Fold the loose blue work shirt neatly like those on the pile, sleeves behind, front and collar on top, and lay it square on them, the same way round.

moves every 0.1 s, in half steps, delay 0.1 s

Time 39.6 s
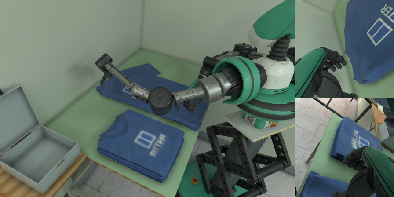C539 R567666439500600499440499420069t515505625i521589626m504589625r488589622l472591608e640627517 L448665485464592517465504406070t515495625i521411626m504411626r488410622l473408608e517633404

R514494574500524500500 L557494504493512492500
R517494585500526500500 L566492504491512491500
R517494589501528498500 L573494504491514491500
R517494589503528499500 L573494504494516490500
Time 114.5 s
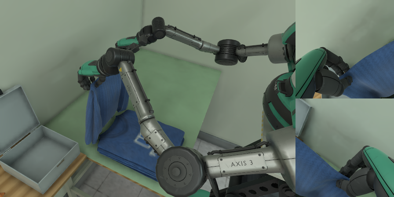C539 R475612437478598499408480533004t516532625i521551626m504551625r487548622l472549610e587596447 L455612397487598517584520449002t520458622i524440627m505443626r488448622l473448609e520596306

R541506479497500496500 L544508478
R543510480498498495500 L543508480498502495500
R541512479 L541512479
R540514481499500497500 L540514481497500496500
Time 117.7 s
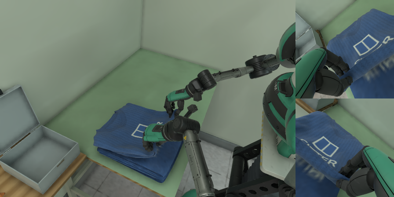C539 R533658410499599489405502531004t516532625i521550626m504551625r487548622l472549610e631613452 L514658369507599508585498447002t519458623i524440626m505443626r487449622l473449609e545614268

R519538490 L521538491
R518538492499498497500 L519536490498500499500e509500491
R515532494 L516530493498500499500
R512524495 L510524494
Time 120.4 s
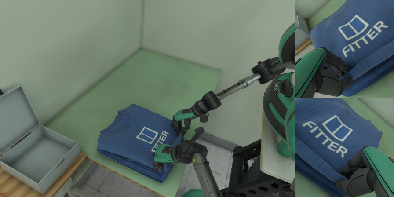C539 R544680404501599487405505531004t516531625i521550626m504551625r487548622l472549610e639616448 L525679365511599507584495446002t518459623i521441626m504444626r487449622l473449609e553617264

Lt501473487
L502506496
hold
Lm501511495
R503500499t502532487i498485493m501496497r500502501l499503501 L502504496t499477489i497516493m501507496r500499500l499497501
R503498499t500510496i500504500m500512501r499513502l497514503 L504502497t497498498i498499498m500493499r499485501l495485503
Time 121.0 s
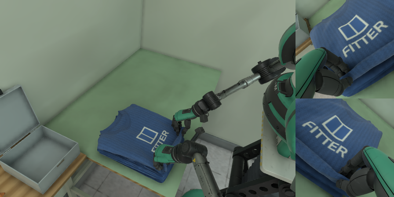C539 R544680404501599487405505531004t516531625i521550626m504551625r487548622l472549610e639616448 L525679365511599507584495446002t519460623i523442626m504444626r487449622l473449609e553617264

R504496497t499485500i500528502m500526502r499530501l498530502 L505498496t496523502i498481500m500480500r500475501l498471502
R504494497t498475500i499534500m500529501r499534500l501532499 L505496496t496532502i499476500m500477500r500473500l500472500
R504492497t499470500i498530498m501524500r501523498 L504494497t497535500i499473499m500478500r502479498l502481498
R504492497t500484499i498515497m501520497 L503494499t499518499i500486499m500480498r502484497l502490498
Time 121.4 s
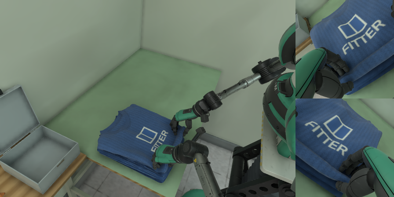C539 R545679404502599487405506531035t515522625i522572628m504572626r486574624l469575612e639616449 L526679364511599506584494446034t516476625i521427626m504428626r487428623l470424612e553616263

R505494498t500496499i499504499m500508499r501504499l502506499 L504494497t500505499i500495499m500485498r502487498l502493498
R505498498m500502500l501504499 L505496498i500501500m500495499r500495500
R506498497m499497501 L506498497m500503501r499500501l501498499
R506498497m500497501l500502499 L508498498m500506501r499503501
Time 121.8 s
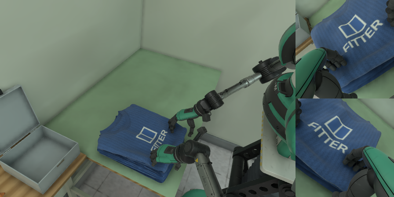C539 R546678404502599487405505531065t515507624i521586625m504588625r487585622l472588610e640616449 L527678363511599506584494446067t515493624i521414625m504408624r489411621l472412609e553616262

R508500498l499503499 L509500496
R509500496l499504499 L509500496
R510500494l499503499 L509500496
R509500496 L509500496
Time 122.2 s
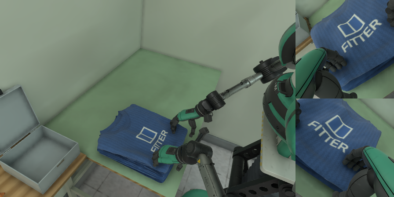C539 R548678403502599487405506531063t515508624i521586625m504586626r487585622l473586610e641615449 L529678363511599507584494446063t515492624i521414625m504414625r488414622l472412609e554616261

R512500495l500502499 L510500494
R516498493501502498500l501500500 L516498491
R519498490l500499500 L520498488
R521496491 L520496488498500499500
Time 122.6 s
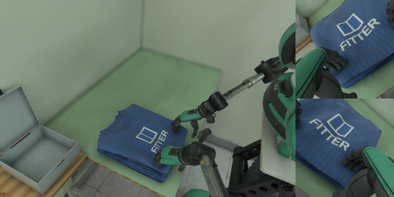C539 R550678402502599487405506531063t515508624i521586625m504585626r487585622l472589609e643615449 L531677361511599506584494446063t515492624i521414625m504414625r488414622l472412609e555615260

R519488494499498497500 L515488490
R514474496 L511476492497500496500
R507464499497500496500 L507466492e486484492
R504458502498500495500 L503460495497500496500
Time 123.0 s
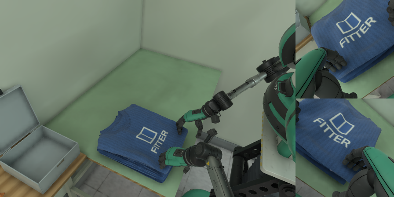C539 R554675400503599487405507531063t515508624i521585625m504585626r487585622l472588609e645614450 L535675359512599505584493446063t515492624i521414625m504414625r488414622l472412609e556614258

R501458503 L498460495
R498460508e493484517 L492462493
R498464512 L488464493
R495464518 L485466494
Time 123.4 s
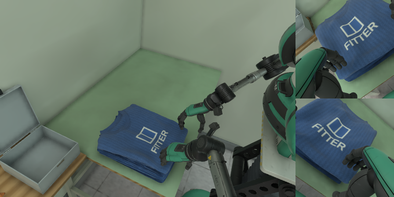C539 R555666401506599487405510531063t515508624i521585625m504585626r487585622l472588609e644611452 L534667358514599504584491446063t515492624i521414625m504414625r488414622l472412609e553611256

R493466521 L481466494
R493466521 L478464495
R490466522 L476466494
R490466522 L478466495
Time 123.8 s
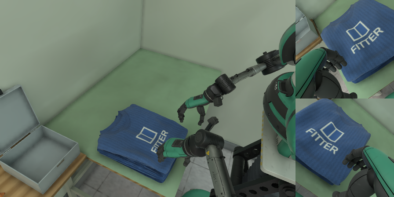C539 R554659405506599487405510531063t515508624i521585625m504585626r487586622l472588609e643608456 L531659356514599504584491446063t515492624i521414625m504414625r488414622l472412609e550607255

R490466522 L478466495
R491466520 L478468495
R491466520 L478466495
R491466520 L480466496
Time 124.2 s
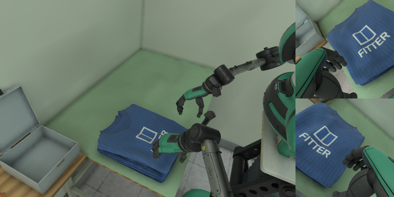C539 R552652410506599487405510531063t515508624i521585625m504585626r487586622l472588609e642604458 L526652355514599504584491446063t515492624i521414625m504414625r488414622l472412609e547604254

R491466520 L478466495
R489468519 L477468496
R488468518 L477470496
R488470518 L479472497
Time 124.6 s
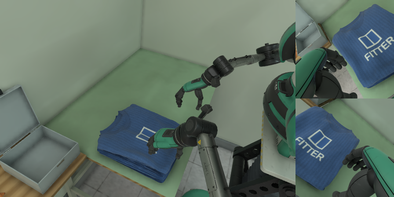C539 R549645414506599487405510531063t515508624i521585625m504585626r487586622l472588609e641601461 L521645354514599504584491446063t515492624i521414625m504414625r488414622l472412609e545601253

R490476518 L481476497
R492480514 L485480499
R495486509 L489484499
R496490507 L492490498
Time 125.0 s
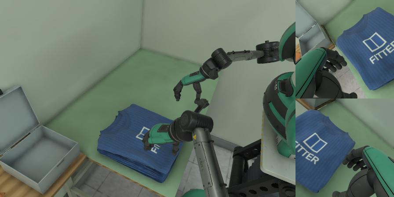C539 R547639417506599487405510531063t515508624i521585625m504585626r487586622l472588609e640599462 L517640354514599504584491446063t515492624i521414625m504414625r488414622l472412609e543599253

hold
hold
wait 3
R499500497
L500498500
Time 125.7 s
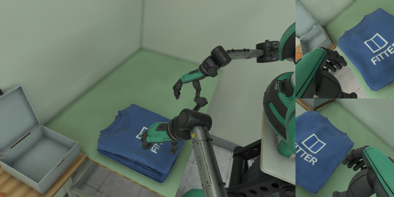C539 R547638418506599487405510531063t515508624i521585625m504585626r487586622l472588609e640599463 L516639353514599504584491446063t515492624i521414625m504414625r488414622l472412609e542599253

hold
hold
hold
R502502508500496500500t500495500i500505500m500505500r500506500l501502500 L497502494500504500500t500506500i500494500m500495500r500495500l500496499
R506504517501492503500t500489500i500511500m500511500r500511500l501507498 L492506486499508502500t500511500i500489500m500489500r500489500l500493498
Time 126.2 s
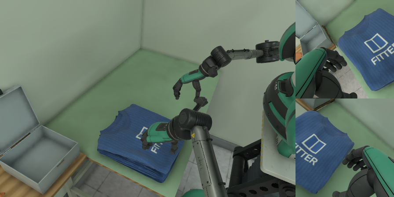C539 R547638418506599487405510530063t515508624i521586625m504585626r487586622l472588609e640599462 L516638353514599504584491446063t515492624i521414625m504414625r488414622l472412609e542599253

R512510532503488504500t500484500i500516500m500516500r500516500l500511496 L483510472501512503500t500516500i500484500m500484500r500487500l500489496
R516514541504482502500t501484499i500515499m500516500r500516499l499513494 L477514462500518504500t500515498m500484500r500487500l500488495
R519516549504478502500l499510495 L476516457500520504500t500510498i500493499l500490495
R519516552504478505500i500504499 L474516456502522505500i500496499r500493500
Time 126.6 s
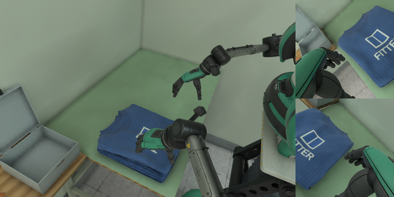C539 R549641425505599489402508520096t515490624i521604625m504603626r487604622l472600604e646592465 L512641347512599502577492437096t515510624i521397625m504396625r488398622l472399604e544592247

R519516552504478505500 L472516455501522507500
R519516552505478503500 L472516455501522507500
R519516552505478503500 L473516453500522504500
R518516551504478505500 L473516453500522504500
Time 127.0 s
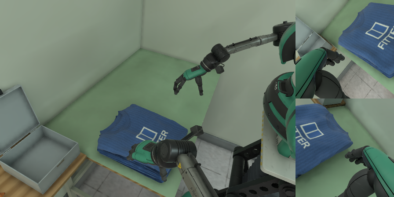C539 R553644437504600494400504504096t516488623i521606624m504606626r487607621l472603603e653579468 L506644337507600501566496425096t515512623i521395625m504394625r488393622l472395602e546579240

R518516551504478505500 L473516453500522504500
R519518552505478503500 L472516455501522507500
R519516552504480502500 L474516456501520507500
R517514548503480504500 L475516459500518504500
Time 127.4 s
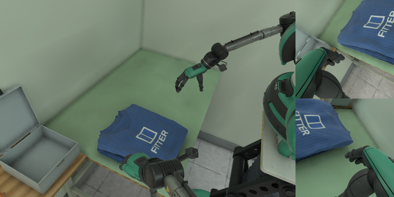C539 R557648448502600498401502488096t516488623i521606624m504606626r487607621l472603603e656568469 L500648328503600500553499415096t515512623i521395625m504394625r488393622l472395602e547568238

R512510536503484504500 L481512469500514504500
R510508524504490502500 L486506479500510504500
R505504512 L494502490
hold
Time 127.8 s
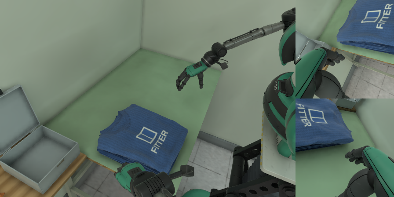C539 R560650455500600500402500478096t516488623i521606624m504606626r487607621l472603603e657564469 L497650322500600500545500411096t515512623i521395625m504394625r488393622l472395602e547564237

hold
hold
hold
hold
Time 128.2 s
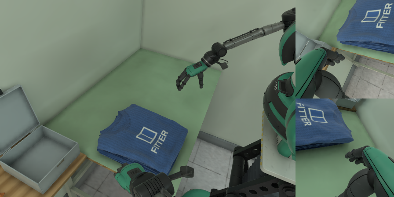C539 R560650455500600500402500478096t516488623i521606624m504606626r487607621l472603603e657564469 L497650322500600500545500411096t515512623i521395625m504394625r488393622l472395602e547564237

hold
hold
hold
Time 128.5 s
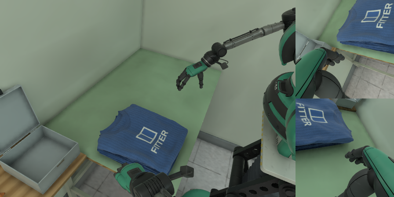C539 R560650455500600500402500478096t516488623i521606624m504606626r487607621l472603603e657564469 L497650322500600500545500411096t515512623i521395625m504394625r488393622l472395602e547564237

hold
hold
hold
hold
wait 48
done
